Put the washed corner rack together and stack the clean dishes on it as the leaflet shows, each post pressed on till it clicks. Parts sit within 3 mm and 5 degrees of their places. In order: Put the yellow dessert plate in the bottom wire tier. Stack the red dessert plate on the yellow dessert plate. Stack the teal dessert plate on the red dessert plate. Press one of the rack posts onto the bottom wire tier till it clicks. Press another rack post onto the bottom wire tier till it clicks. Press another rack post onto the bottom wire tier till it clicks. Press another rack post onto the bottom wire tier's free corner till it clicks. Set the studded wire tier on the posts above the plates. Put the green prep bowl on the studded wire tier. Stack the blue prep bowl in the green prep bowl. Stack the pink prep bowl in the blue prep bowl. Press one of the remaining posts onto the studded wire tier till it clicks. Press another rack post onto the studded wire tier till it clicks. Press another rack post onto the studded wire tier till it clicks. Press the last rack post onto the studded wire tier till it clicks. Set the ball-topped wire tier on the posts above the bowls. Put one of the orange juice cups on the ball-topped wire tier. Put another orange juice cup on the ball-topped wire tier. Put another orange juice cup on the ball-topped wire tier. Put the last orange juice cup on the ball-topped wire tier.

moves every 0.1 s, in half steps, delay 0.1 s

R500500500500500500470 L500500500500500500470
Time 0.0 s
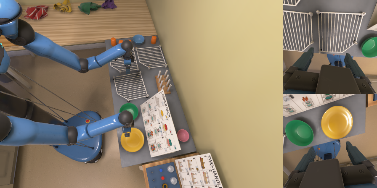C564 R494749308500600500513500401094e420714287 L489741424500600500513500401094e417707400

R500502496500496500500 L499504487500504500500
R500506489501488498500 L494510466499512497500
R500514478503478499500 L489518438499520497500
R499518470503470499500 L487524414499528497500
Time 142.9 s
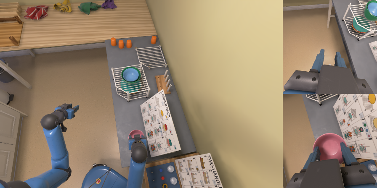C564 R510736291497588547600500507063e505733201 L412726335511577563598500482034e409737242

B501510484
B501511484
B501511484
B501510484
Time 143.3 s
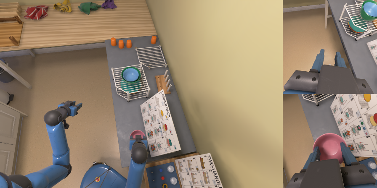C564 R512736291499588547600500502063e503733201 L417726340514577563597500477034e408737246

B501510483
B501511483
B500511483
B501510484
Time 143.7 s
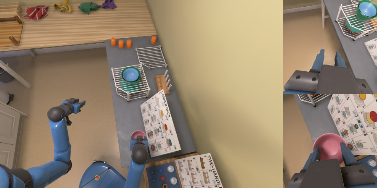C564 R514736290501588547600500497063e500733201 L421726344518577562596500472034e408737251

B501510484
B501511484
B501510484
B501510485
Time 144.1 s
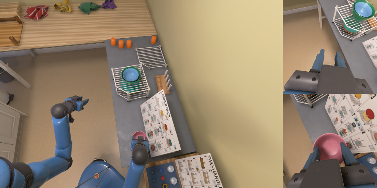C564 R515736289504588547600500492063e497733201 L426726348521577561595500467034e408737256

B501510485
B501509485
B501508486
B500509487
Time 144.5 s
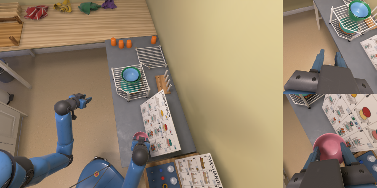C564 R517736288506588547599500487063e494733201 L430726351524577560593500463034e408737260

B500509487
B501508487
B501507488
B500507489
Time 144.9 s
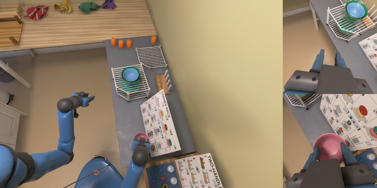C564 R518736287508588547599500483063e492733201 L434726354526577559591500459034e408737264

B500507490
B501506491
B501505492
B500505492
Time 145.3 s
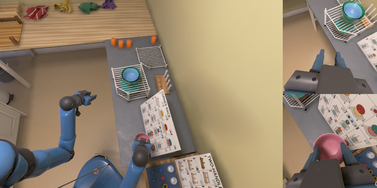C564 R519736287510588546598500480063e490733202 L437726356528577558590500456034e408737267

B500505493
B501504494
B501503495
B500503496
